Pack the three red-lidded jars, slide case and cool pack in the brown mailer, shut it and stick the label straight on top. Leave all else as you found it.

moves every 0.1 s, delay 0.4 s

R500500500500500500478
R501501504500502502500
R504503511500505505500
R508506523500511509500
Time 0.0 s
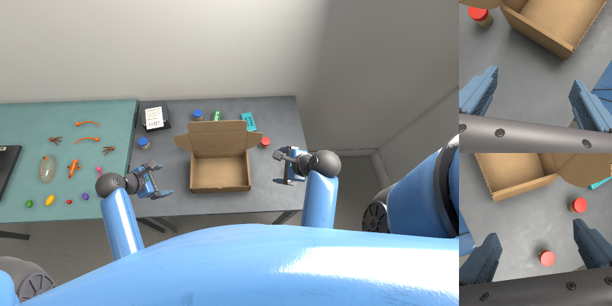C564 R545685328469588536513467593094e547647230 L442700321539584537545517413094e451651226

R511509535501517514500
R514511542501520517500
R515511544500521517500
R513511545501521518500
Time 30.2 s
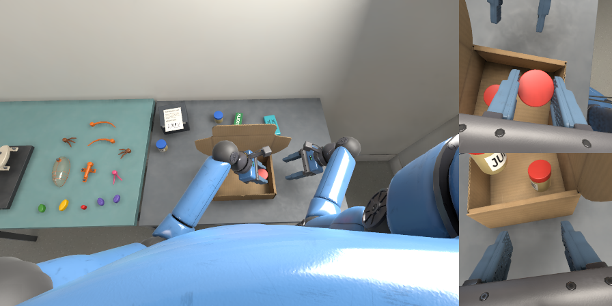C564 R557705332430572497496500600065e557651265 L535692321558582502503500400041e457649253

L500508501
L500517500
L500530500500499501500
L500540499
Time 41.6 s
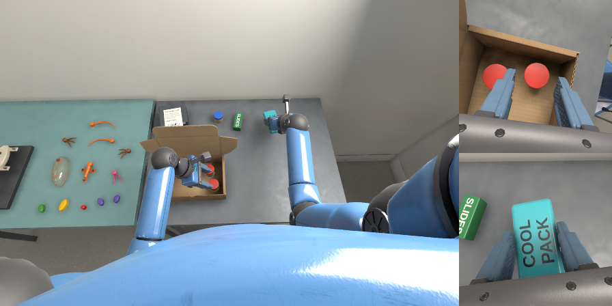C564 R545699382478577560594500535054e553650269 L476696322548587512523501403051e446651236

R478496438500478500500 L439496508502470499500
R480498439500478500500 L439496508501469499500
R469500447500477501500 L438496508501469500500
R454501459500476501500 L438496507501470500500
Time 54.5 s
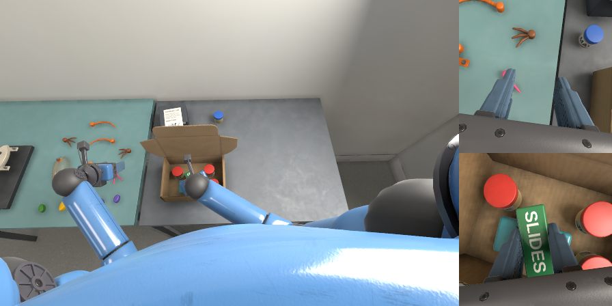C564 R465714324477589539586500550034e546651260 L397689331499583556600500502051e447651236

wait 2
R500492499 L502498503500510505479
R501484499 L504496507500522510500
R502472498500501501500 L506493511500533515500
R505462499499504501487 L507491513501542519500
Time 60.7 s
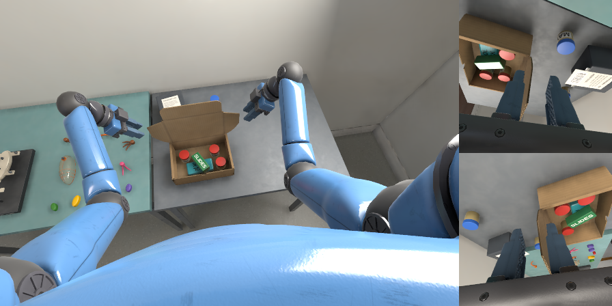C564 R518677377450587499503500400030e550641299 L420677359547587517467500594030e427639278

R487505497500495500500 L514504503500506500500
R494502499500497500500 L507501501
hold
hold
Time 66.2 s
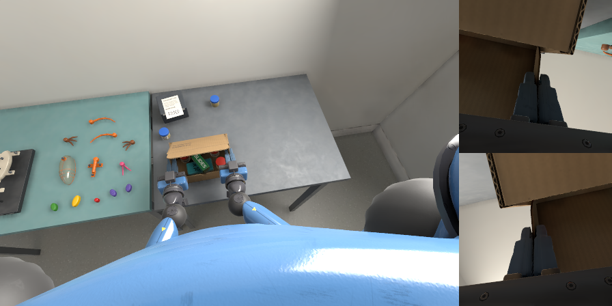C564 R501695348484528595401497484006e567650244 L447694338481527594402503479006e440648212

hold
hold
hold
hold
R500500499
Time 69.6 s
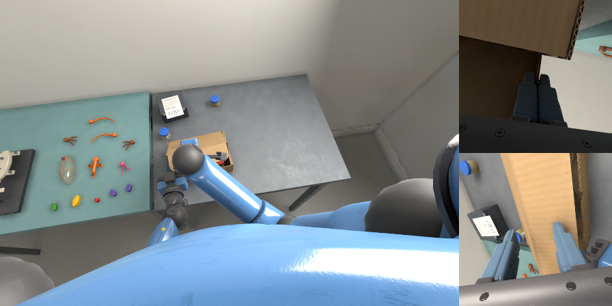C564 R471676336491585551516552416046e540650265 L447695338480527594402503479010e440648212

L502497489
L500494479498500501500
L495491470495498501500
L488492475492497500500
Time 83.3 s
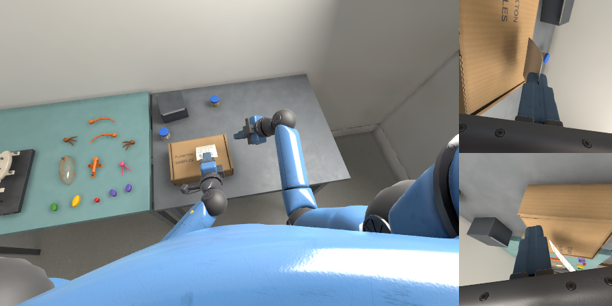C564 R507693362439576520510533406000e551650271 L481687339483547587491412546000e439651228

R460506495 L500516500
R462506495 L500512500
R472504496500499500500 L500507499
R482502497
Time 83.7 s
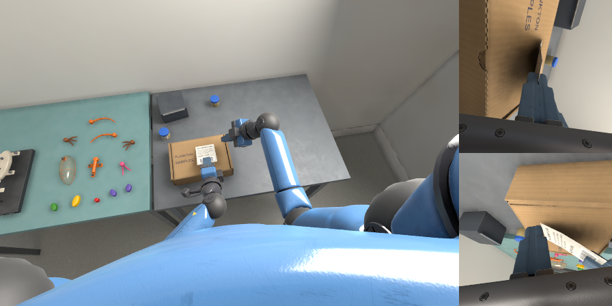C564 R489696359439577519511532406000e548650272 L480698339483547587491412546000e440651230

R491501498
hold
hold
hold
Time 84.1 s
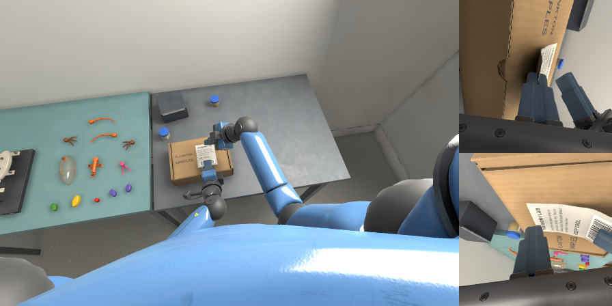C564 R477698358439577518512532406000e545649274 L480702339483547587491412546000e440651230

hold
R500505500
R500510500 L500499500500500500513
R500512500 L500497500
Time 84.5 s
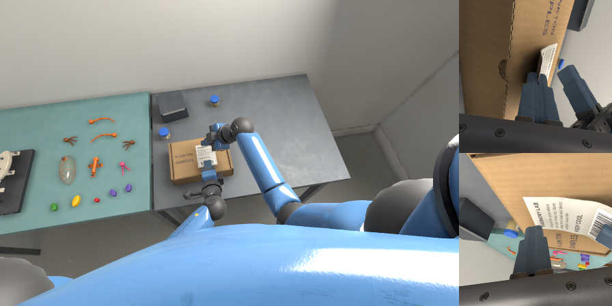C564 R476698357438577518512532406000e545649274 L480702339483547587491412546000e440651230

R500511500 L500496500
R500507500 L500497500
hold
hold
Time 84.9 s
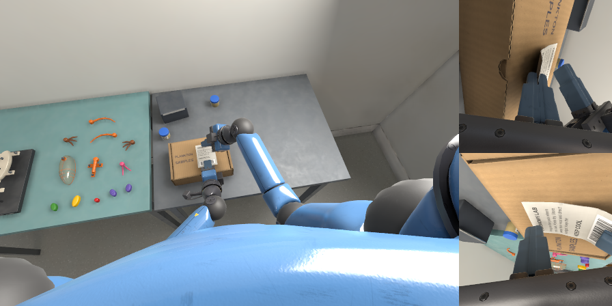C564 R476702357438577518512532406000e545649274 L480701339483547587491412546007e440651230

L500500500
L500499494
R500502500 L499497488500500500540
R501497498 L489493484498503500540
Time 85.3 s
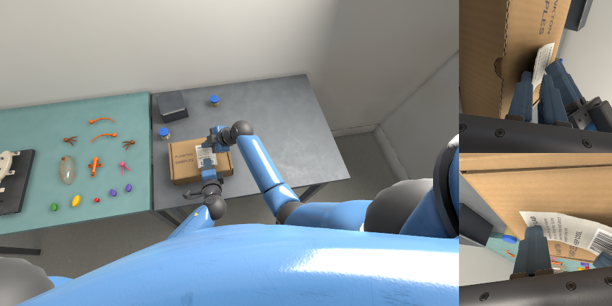C564 R476703358438576518512532406000e544649275 L480701340483547587491412546013e440651230

R501493494 L477488483495506500540
R502494486 L468486486493509500540
R504498479 L465486490493510500540
R505502477 L464485492493509500540
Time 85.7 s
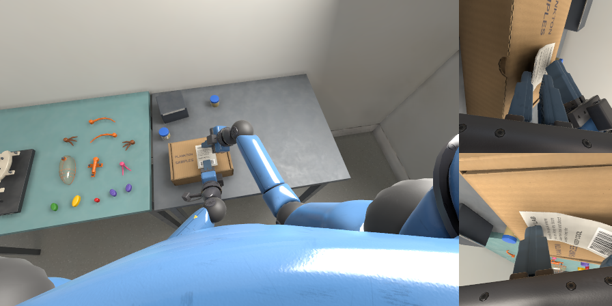C564 R476702357438577518512532406000e544649274 L478699335485548586491412548013e436650226

R503505486 L467485493493509500540
R501507495 L469487494494509500540
R500506500 L474489496495507500500
R500504500 L481492498496505500500
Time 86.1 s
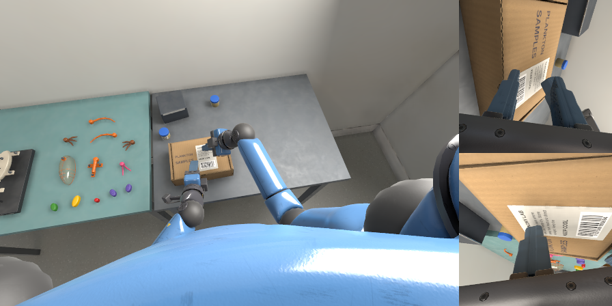C564 R478701351439577518512532406000e548651267 L466694330495557582497418557053e435646209

R501500499 L489496499498504500500
R501495497
R503494487
R505496475
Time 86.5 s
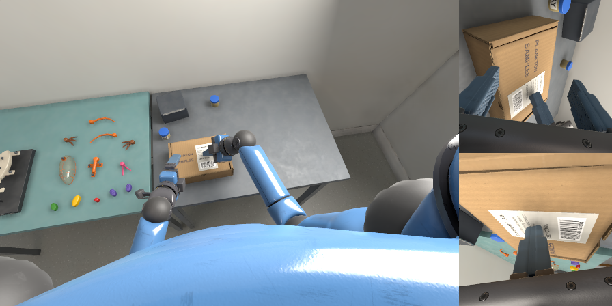C564 R478703348438576518512532406000e548651266 L452688328505564577504423564094e444645203

R505502475
R502507486
R500508496
hold
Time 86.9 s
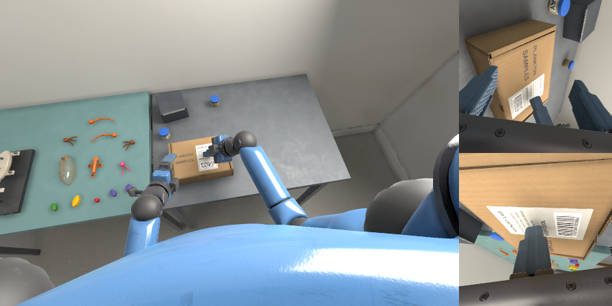C564 R479701344439577518512532406000e551651260 L451688327507564576505423564094e446645202

hold
hold
hold
R500495501
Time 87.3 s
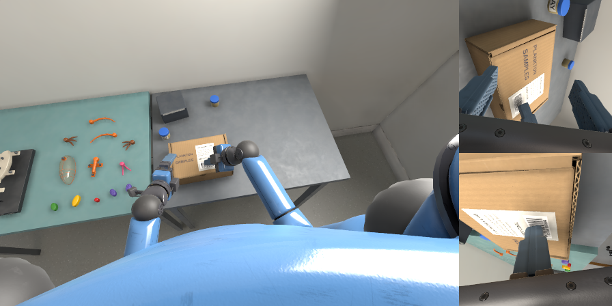C564 R479703339438577518512532406000e552651258 L451688328506564577505423564094e445645203

R502486501500500500540
R512476504500500500540
R524471507500500500540
R539472511500500500540
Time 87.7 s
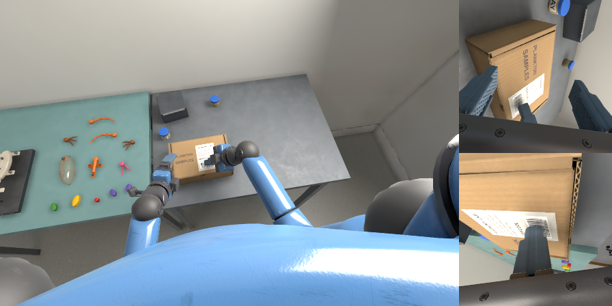C564 R480703339438577518512532406000e552652258 L451688328506564576505423564094e446645203

R551476514500500500540
R553479514500500500540
R548482514500500499540
R534488511500500499540
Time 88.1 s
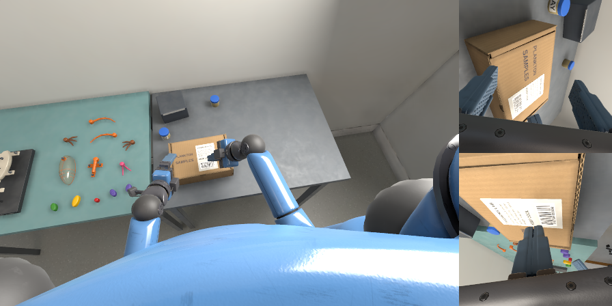C564 R490691342438577518512532406022e553651256 L451688328506564576505423564094e446645203

R520493506500500500529
R510496503
hold
hold
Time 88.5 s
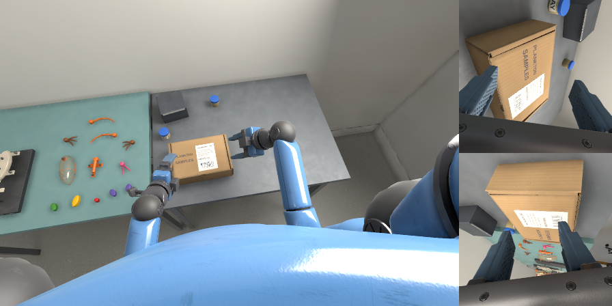C564 R509684347439577518512532406072e552651258 L451688328506564576505423564094e445645203

hold
hold
hold
hold
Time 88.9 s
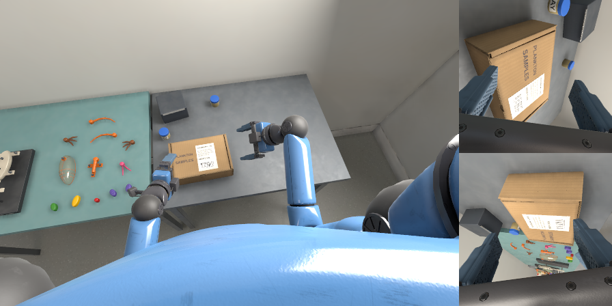C564 R512682348438577518512532406094e552651259 L451688328506564576505423564094e446645203

hold
hold
hold
hold
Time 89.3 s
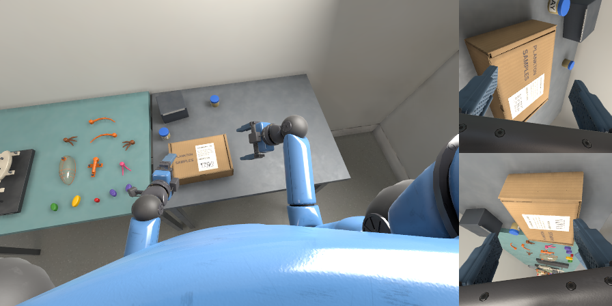C564 R512683348439577518512532406094e552651259 L451688327506564576505423564094e446645203

hold
hold
hold
hold
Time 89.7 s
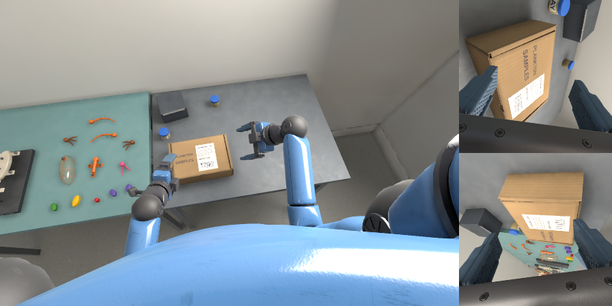C564 R512683348439577518512532406094e552651259 L451688328506564576505423564094e446645203

done
